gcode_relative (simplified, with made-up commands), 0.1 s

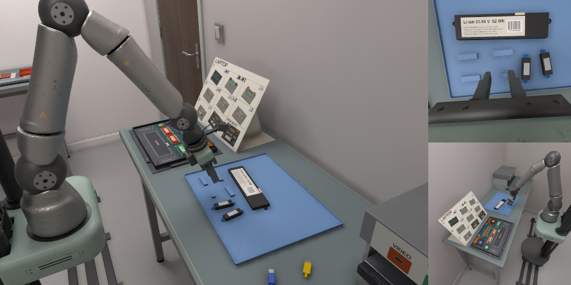R 482 -46 79, 32 -3 -95, -7 -100 1, 31. Base. Camera 166 -793 648, 35 80 -49, 90 -43 -5

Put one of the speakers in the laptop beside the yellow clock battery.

G91 G1 X-0.2 Y-18.2 Z-8.1 A0.0 B-0.4 C-1.0 S31.2
